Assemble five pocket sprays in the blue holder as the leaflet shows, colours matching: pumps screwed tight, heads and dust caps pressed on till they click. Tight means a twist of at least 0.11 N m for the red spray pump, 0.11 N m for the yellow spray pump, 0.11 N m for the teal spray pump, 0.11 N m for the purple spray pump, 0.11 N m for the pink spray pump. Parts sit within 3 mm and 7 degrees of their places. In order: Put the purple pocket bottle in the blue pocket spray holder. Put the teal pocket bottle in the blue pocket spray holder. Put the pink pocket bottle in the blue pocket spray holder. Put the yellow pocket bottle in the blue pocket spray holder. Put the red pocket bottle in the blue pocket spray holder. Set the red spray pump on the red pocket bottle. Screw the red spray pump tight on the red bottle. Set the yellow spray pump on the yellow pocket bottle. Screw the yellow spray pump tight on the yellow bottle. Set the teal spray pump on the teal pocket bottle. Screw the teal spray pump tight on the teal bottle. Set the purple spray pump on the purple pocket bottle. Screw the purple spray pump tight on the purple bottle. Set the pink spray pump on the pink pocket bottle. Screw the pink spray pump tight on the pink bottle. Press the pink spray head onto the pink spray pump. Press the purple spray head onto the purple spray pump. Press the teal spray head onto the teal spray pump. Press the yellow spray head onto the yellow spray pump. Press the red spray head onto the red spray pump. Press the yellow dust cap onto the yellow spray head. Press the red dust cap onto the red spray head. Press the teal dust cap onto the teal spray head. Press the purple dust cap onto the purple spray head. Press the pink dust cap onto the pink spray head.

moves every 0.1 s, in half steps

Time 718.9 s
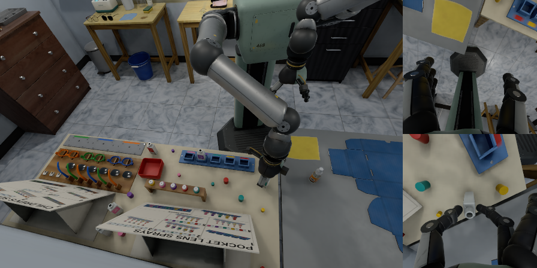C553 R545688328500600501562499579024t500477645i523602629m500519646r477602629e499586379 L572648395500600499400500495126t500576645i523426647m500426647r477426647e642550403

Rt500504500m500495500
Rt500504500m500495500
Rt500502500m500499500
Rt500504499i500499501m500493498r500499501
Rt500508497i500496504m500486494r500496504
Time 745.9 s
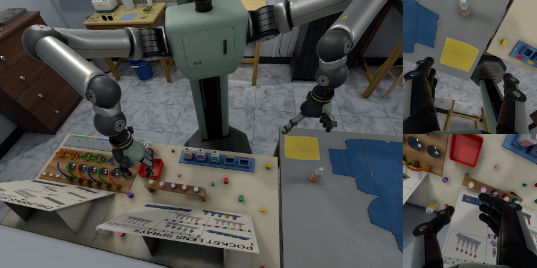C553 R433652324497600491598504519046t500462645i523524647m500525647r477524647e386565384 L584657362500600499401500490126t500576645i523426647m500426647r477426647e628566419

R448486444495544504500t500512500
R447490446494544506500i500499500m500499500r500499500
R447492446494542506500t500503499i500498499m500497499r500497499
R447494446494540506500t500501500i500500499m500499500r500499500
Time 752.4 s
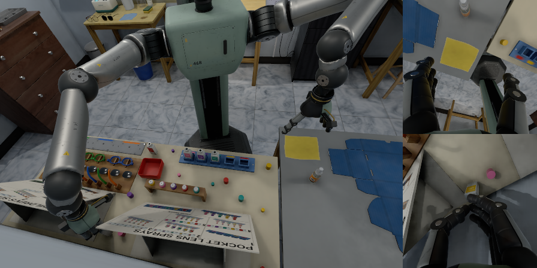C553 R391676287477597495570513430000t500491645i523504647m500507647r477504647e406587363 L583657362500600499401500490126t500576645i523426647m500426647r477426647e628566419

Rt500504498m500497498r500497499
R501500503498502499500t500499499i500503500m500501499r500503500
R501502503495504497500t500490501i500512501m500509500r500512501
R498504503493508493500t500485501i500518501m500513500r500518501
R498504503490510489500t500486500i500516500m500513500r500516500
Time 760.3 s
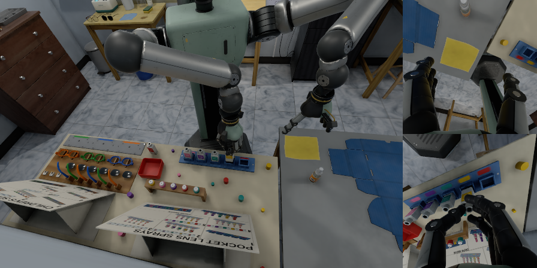C553 R513674355497599486588496452011t500484645i523499644m500512648r477500645e450566363 L584657362500600499401500490126t500576645i523426647m500426647r477426647e628566419

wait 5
R497498501
hold
hold
hold
R499500502
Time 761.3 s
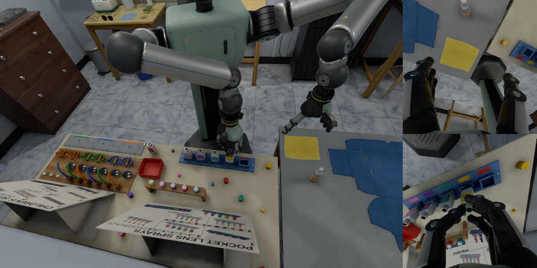C553 R513675354498599486588495452011t500484645i523499644m500512648r477500645e450567362 L584657362500600499401500490126t500576645i523426647m500426647r477426647e628566419

R499504502502500501500
R497506501
R497508501502502501500
R499512502
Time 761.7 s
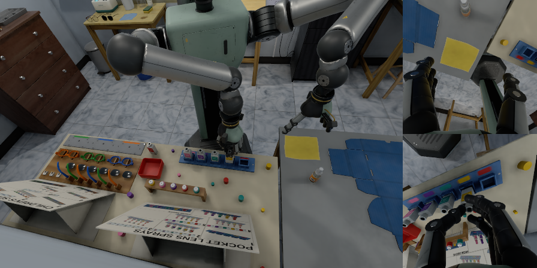C553 R513677354497599487587496451011t500484645i523499644m500512648r477500645e451568362 L584657362500600499401500490126t500576645i523426647m500426647r477426647e628566419

R499516502500500500500
R499518502
R496518502
R496514502
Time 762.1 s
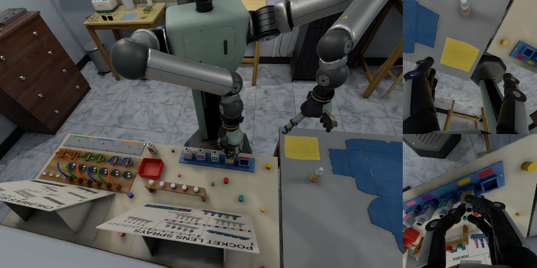C553 R513681354497599487587497451011t500484645i523499644m500512648r477500645e452571361 L584657362500600499401500490126t500576645i523426647m500426647r477426647e628566419

R497508501
hold
hold
hold
Rt500504499m500493498
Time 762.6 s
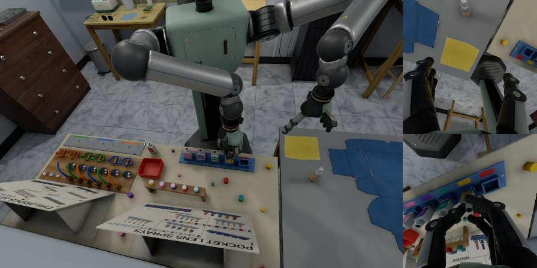C553 R513681354497599487587497451012t500483645i523499644m500513648r477500645e452571361 L584657362500600499401500490126t500576645i523426647m500426647r477426647e628566419

Rt500500501m500499500
Rt500499500i500501500m500501500r500501500
Rt500499500
Rt500499499i500502500m500501499r500502500
Rt500498500i500502500r500502500
Rt500494500i500506500m500505499r500506500
Rt500489500i500514501m500508499r500514501
Rt500487500i500518502r500517502
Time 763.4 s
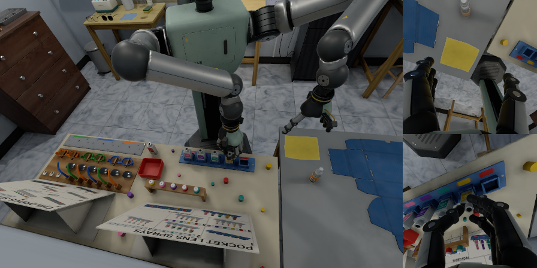C553 R513682354497599487587497451021t500478645i523506644m500517647r477507645e452571361 L584657362500600499401500490126t500576645i523426647m500426647r477426647e628566419

Rt500494500m500504500r500514502
Rt500499500i500509501
Rt500503500
Rt500504500
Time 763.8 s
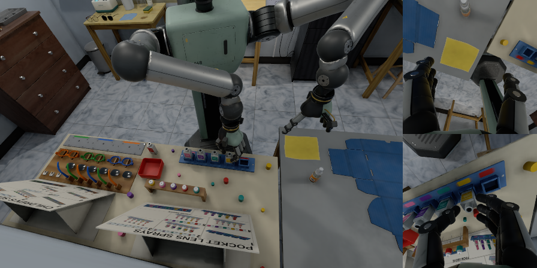C553 R513682354497599487587496451031t500473645i523520646m500521647r477520647e452571361 L584657362500600499401500490126t500576645i523426647m500426647r477426647e628566419

Rt500504500r500501500
Rt500503500
Rt500502500
hold
hold
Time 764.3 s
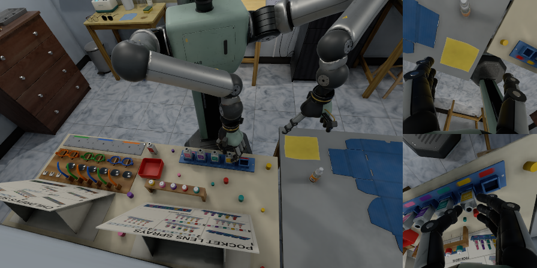C553 R513682354497599487587496451027t500477645i523521646m500521647r477521647e452571361 L584657362500600499401500490126t500576645i523426647m500426647r477426647e628566419

R498494503500490500500
R499490502503478499500e495488504
R499486502506458499500e490484505
R499484502506442499500e482482506
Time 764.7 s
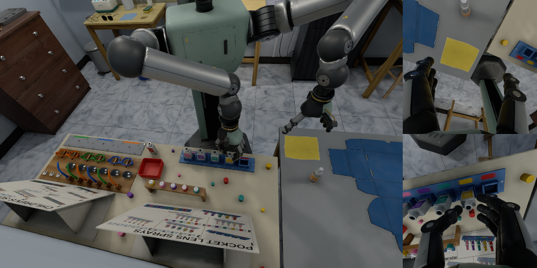C553 R513680354500599489596497472027t500477645i523521646m500521647r477521647e451569361 L584657362500600499401499490126t500576645i523426647m500426647r477426647e628566419

R499484502507434500500
R500482500508430503500
R502482501508428503500
R502484504508428503500e504480509
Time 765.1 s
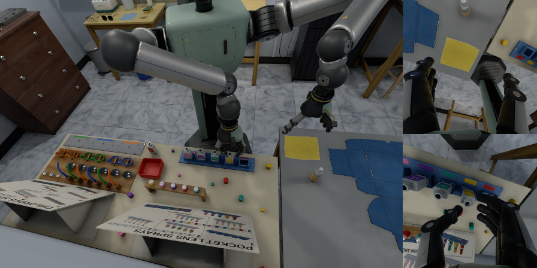C553 R514677354503600496597498524027t500477645i523521646m500521647r477521647e448565363 L584657362500600499401500490126t500576645i523426647m500426647r477426647e628566419

R502484504505430503500e513478513
R505486503504432505500e518480513
R505486503504444505500e521486511
R505486503504454505500e520486510
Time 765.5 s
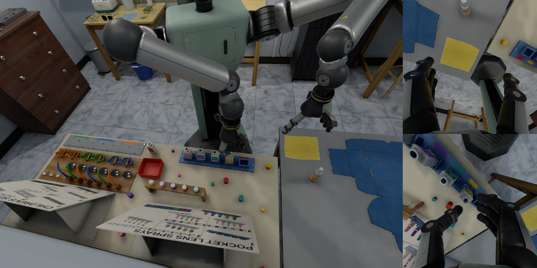C553 R515674355500600500576500565027t500477645i523521646m500521647r477521647e451561366 L584657362500600499401499490126t500576645i523426647m500426647r477426647e628566419

R505490503502470501500e516490508
R504494505500486500500e510496504
R501494506
hold
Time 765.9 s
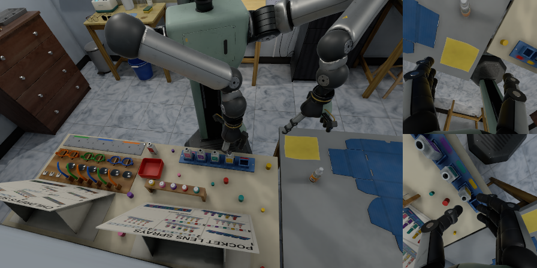C553 R516672355500600500569500573027t500477645i523521646m500521647r477521647e453559367 L584657362500600499401500490126t500576645i523426647m500426647r477426647e628566419

R499498502500500500500
hold
B499500499
B492501489
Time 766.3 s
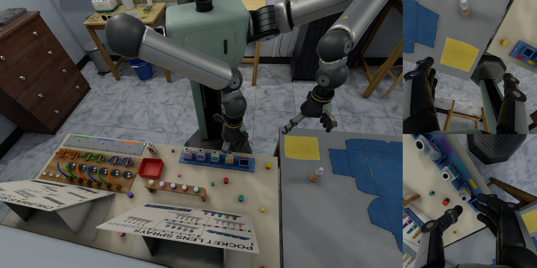C553 R516672356500600501569500573027t500477645i523521646m500521647r477521647e453559367 L583657362500600499401499490126t500576645i523426647m500426647r477426647e628566419

B480503474
B470504462
B471504463
B482502478
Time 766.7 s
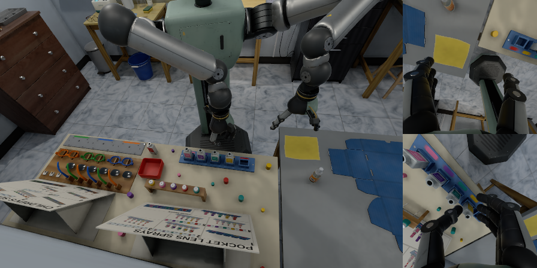C553 R505671367500600500576500565027t500477645i523521646m500521647r477521647e444559382 L573656366500600498400500500126t500576645i523426647m500426647r477426647e624566417

hold
hold
hold
hold
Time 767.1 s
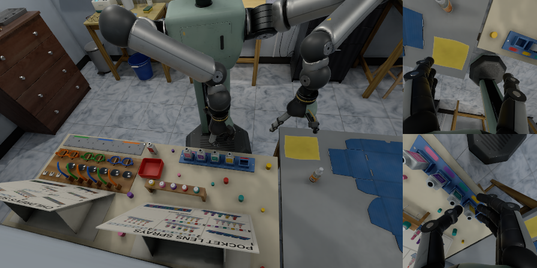C553 R505673365500600501576499565027t500477645i523521646m500521647r477521647e444559384 L573658364499600499400499500126t500576645i523426647m500426647r477426647e623566416

hold
hold
hold
hold
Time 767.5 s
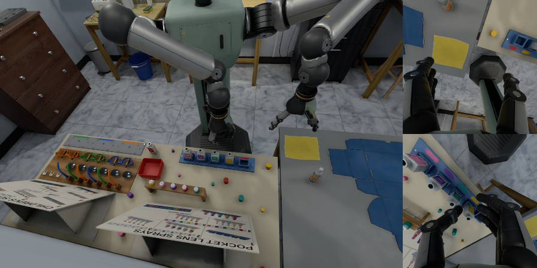C553 R505672366500600500576500565027t500477645i523521646m500521647r477521647e443559384 L573657365500600499400500500126t500576645i523426647m500426647r477426647e623566417

hold
hold
Rt500497502i500506502m500503501r500506502
Rt500483505i500526505m500517504r500524504
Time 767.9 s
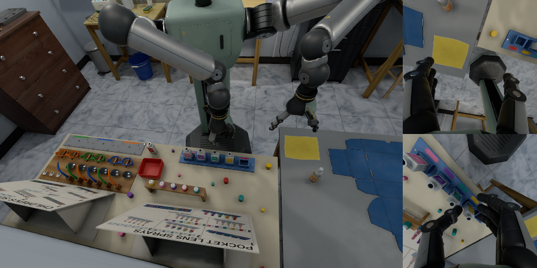C553 R505672366500600501576500565028t500476645i523522647m500522647r477522647e443559384 L573657365500600499400500500126t500576645i523426647m500426647r477426647e623566417

Rt500467505i500552499m500536504r500555498
Rt500455499i500562489m500545499r500566487
Rt500464497i500555480m500536496r500549484
Rm500521495
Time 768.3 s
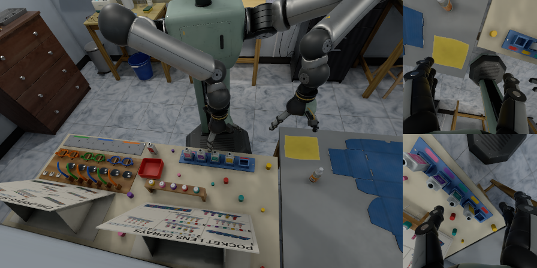C553 R505672366500600501576500565118t500434648i523592637m500569649r477590639e443559384 L573657365499600499400499500126t500576645i523426647m500426647r477426647e623566417

Rt500486496i500517488r500513491
Ri500506495r500511492
Rt500496498i500503497m500501499
R493498503t500502499m500496500 L505500503
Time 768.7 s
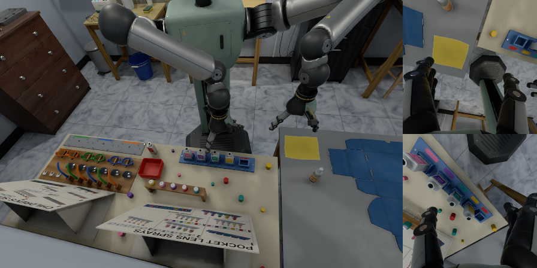C553 R505672366500600501576500565126t500425645i523602630m500574647r477602630e443559384 L573657365500600499400500500126t500576645i523426647m500426647r477426647e623566417

R486498503500498500500t500506500m500493500r500501499 L516504508
R474498505500496500500t500509500m500491500 L532514513500498500500
R460498508500494500500t500510500m500490500 L548528518500496500500
R450498509500492500500t500509499m500490499 L557538519501496498500
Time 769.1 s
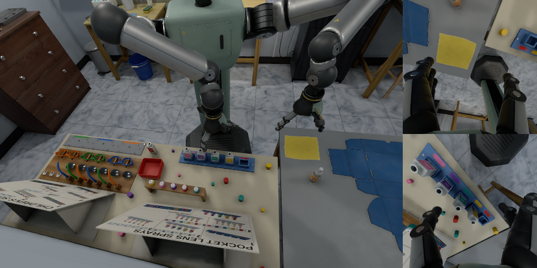C553 R500672367500600501574500567111t500434646i523600632m500563647r477601631e439558385 L580661367499600499400499499126t500576645i523426647m500426647r477426647e627570421

R445500508500492500500t500508499m500489499 L560544521501496498500
R444500507500490500500t500506500m500489500 L555538518
R441500508500488500500t500506500m500489500e458490511 L549532516498496499500
R443500509500488500500t500507500m500489501e459488512 L536518513
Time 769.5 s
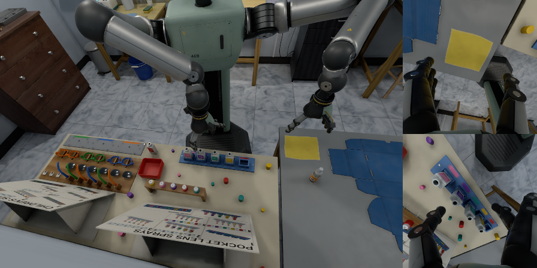C553 R487673368500600501568500573088t500443645i523600632m500548646r477601631e429556386 L593670371500600499400500496126t500576645i523426647m500426647r477426647e634579428

R445500508500488500500t500508499m500489500e459492512 L522506509
R445500508500488500500t500509500m500488500 L510500506
R444500507500486500500t500509500m500488500 L502500504501500498500
R444502507500486500500t500509500m500488500e446514507
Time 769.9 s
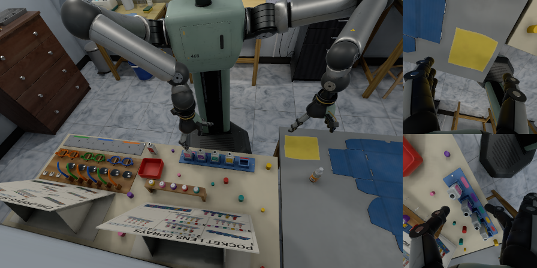C553 R475673369500600501560499580065t500452645i523600632m500535647r477601631e419555389 L596671372500600499400500496126t500576645i523426647m500426647r477426647e636581431

R444502510500486500500t500509500m500490500e437526503
R446502511500486500500t500509500m500495500e437530506
R445500508499486502500t500509500m500496500e438530509
R444502510500486500500t500510500e440532512
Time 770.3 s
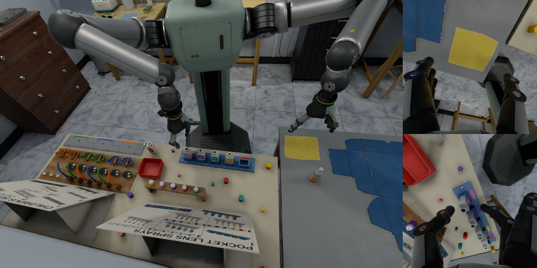C553 R463673371500600501551499586048t500462645i523600632m500527647r477601631e404561391 L596671372500600499400500496126t500576645i523426647m500426647r477426647e635581430

R445502508500486500500t500511500e444524517
R444502507500486500500t500502499m500495499e448522519
R445502508500486500500t500505499i500501499m500491498r500499500e447526521
R444504510499486502500t500503500i500503497m500501500r500502498e448526522
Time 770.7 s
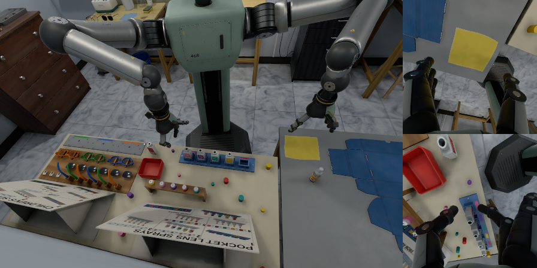C553 R452674372501600501542499591035t500469645i523599632m500521646r477599632e392566396 L596671372500600499400500496126t500576645i523426647m500426647r477426647e635581430

R444504510499488502500t500502500m500501500
R445504508500488500500t500503500m500505501
R445504508500488500500i500503498e452530531 L499498502
R445504508500490500500r500504496e453534530 Le495492497
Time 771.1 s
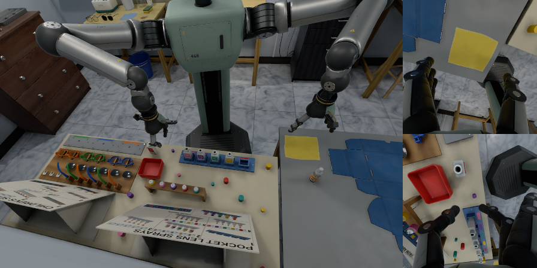C553 R440675374501600501533499594036t500471645i523600632m500525646r477600631e381571403 L596671372500600499400500496126t500576645i523426647m500426647r477426647e635581430

R444506507500492500500i500504497
R446508507499494502500
R447510509499494502500i500501499
R454508509
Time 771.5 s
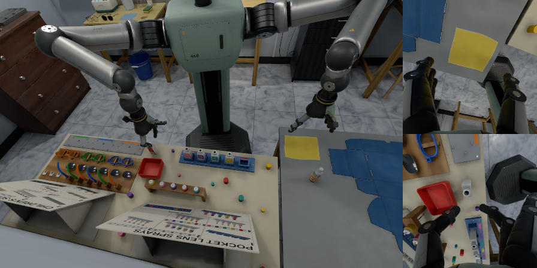C553 R428677375500600500529499596036t500472645i523601630m500526647r477600631e372576410 L595671371500600499400500496126t500576645i523426647m500426647r477426647e635580430

R464508506
R474508505i500502498 L499498502
R483508504
hold
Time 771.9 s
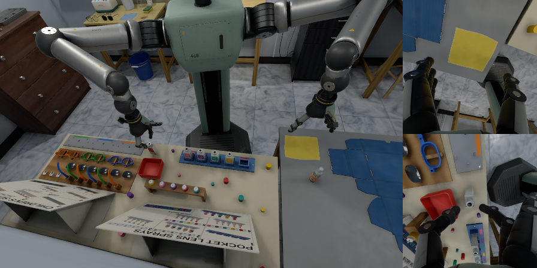C553 R423679376500600500528500596036t500472645i523601631m500526647r477600631e368579415 L595670371500600499400500496126t500576645i523426647m500426647r477426647e635580430

hold
R499498502
hold
R499502502
R501518503500498500500
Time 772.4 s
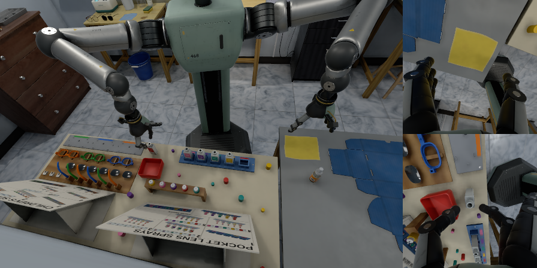C553 R423680376500600500528500596036t500472645i523601631m500526647r477600631e368579415 L595670371500600499400500496126t500576645i523426647m500426647r477426647e635580430

R501532503500496500500
R499534502e500528488
R499528502e499528490
R499520502
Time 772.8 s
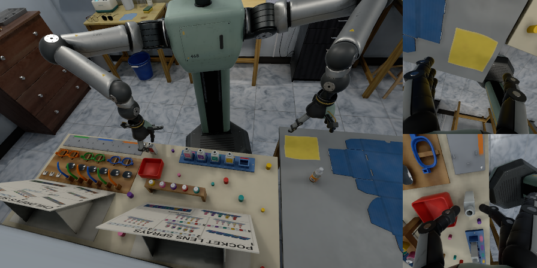C553 R423687376500600501527499596036t500472645i523601631m500526647r477600631e368584412 L595670371500600499400500496126t500576645i523426647m500426647r477426647e635580430

R499510502
R501504503
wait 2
Rt500502500i500502498m500498500r500502498
Rt500505500m500495500
